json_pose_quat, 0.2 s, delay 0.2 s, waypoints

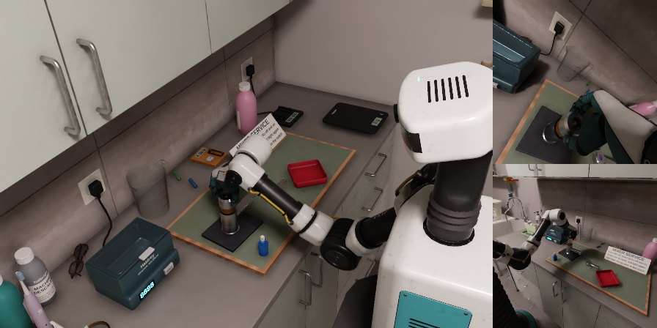R 569 -327 143, 1 0 -100, 96 -28 1, 39, tips 15 18 124, 24 72 125, 5 72 125, -10 40 62, -21 40 55. Base. Camera -9 564 1022, 40 -71 -59, -89 -45 -7
{"arm": {"position": [0.569, -0.327, 0.143], "rotation": [0.003, 0.799, 0.601, 0.005], "gripper": 0.039, "thumb": [0.015, 0.018, 0.124], "index": [0.024, 0.072, 0.125], "middle": [0.005, 0.072, 0.125], "ring": [-0.010, 0.040, 0.062], "little": [-0.021, 0.040, 0.055]}, "base": [0.000, 0.000, 0.000]}

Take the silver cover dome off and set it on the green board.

{"arm": {"position": [0.568, -0.326, 0.147], "rotation": [0.002, 0.799, 0.601, 0.004], "gripper": 0.024, "thumb": [0.020, 0.063, 0.107], "index": [0.021, 0.048, 0.118], "middle": [0.005, 0.049, 0.116], "ring": [-0.009, 0.041, 0.057], "little": [-0.021, 0.041, 0.052]}}
